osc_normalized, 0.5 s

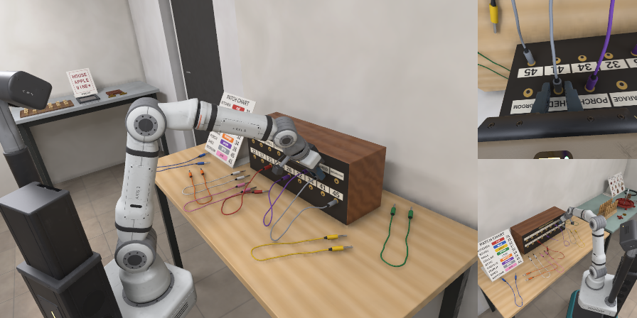R 479 -427 163, 50 -28 -82, 49 87 0, 24. Base. Camera -424 -698 682, 77 48 -43, 48 -87 -11

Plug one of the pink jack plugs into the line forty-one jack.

[-0.259, 0.248, 0.395, 0.000, 0.000, 0.000, 0.57, 0.000, 0.000, 0.000]
